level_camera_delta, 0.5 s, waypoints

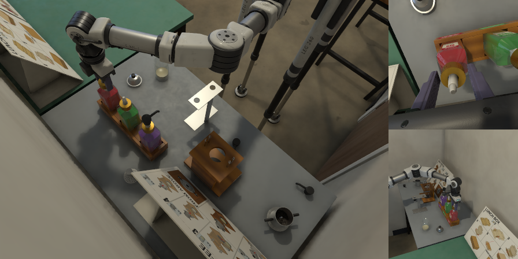R -252 733 531, 0 100 -1, 71 -1 -70, 46. Base. Camera 899, 5 89 45, 100 -6 0

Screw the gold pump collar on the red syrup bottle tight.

R500500500500523500454 B500500500
